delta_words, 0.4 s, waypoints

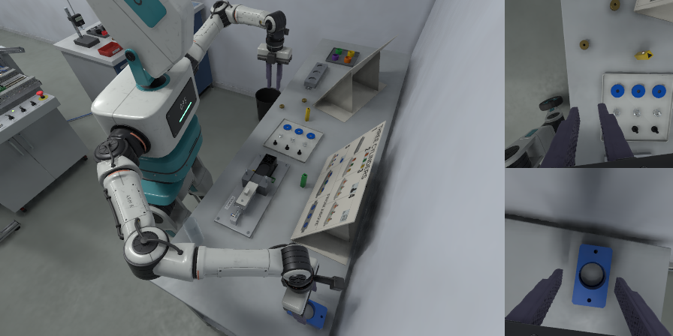R 119 809 172, 20 98 -9, -43 1 -90, 80. L 67 665 999, 0 100 -1, 92 0 -39, 29. Base. Camera 872, -3 77 63, 100 4 0

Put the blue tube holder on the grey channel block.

R right 3 down 8 near 10 tipnear 1 tipright 1 L right 0 B500500500
